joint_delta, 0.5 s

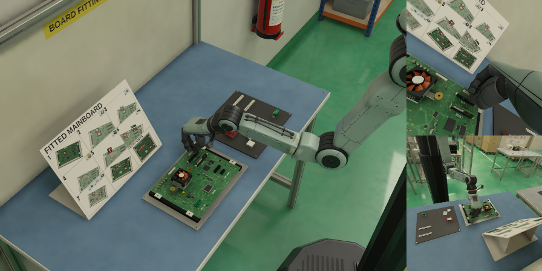R joints 7 13 92 -15 -66 22, 679 -103 70, 7 -4 -100, 89 -45 8, 0, tips 19 47 148, 30 65 149, 7 64 149, -13 52 68. Torso joints 766. Camera 454 1084 1387, 11 -69 -72, -99 -16 1

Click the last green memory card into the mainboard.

R514501480540518448500t502517494i499493497m500490495r500500500
